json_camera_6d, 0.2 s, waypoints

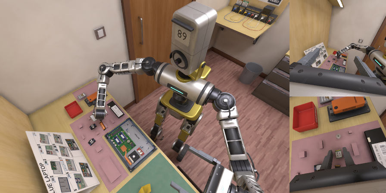R -353 140 1126, -35 14 93, 76 -53 37, 32. L 119 212 450, -81 -40 42, 58 -64 50, 110. Base. Camera 1020, -3 -60 -80
{"right": {"position": [-0.353, 0.140, 1.126], "rotation": [-0.543, -0.836, -0.075, 0.765, -0.530, 0.367], "gripper": 0.032}, "left": {"position": [0.119, 0.212, 0.450], "rotation": [-0.065, -0.650, -0.757, 0.576, -0.644, 0.503], "gripper": 0.110}, "base": [0.000, 0.000, 0.000]}

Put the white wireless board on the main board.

{"right": {"position": [-0.352, 0.142, 1.129], "rotation": [-0.543, -0.836, -0.075, 0.765, -0.530, 0.367], "gripper": 0.032}, "left": {"position": [0.119, 0.212, 0.450], "rotation": [-0.065, -0.650, -0.757, 0.576, -0.644, 0.503], "gripper": 0.110}, "base": [0.000, 0.000, 0.000]}
